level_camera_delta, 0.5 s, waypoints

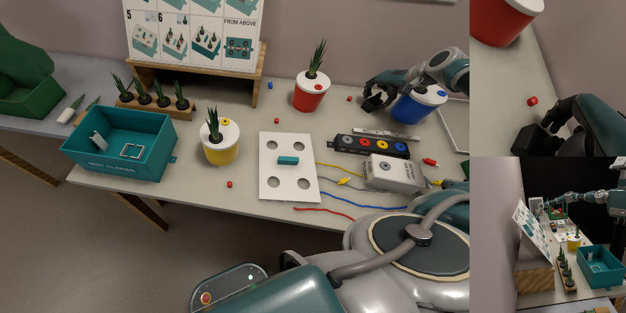R 500 508 562, 16 98 8, -49 1 87, 49, tips 15 15 124, 24 79 125, 6 79 125, -10 40 67, -22 39 60. Base. Head -22 57. Camera 553, 0 84 54, 100 0 0

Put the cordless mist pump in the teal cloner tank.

R500511500500500500472t501524496i499487498m500487498r500500497l501500497 B500500500 E500500
